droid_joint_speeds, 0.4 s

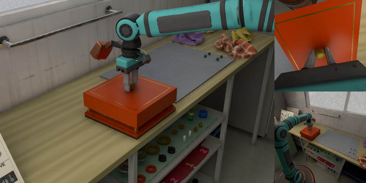R joints -14 3 100 0 77 16, 664 151 924, 0 0 -100, 3 100 0, 31. Base. Camera -25 1103 1507, 51 -73 -46, -82 -57 1

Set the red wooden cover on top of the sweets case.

[0.00, 0.02, 0.08, 0.00, -0.09, 0.00, 1.00, 0.000, 0.000, 0.000]
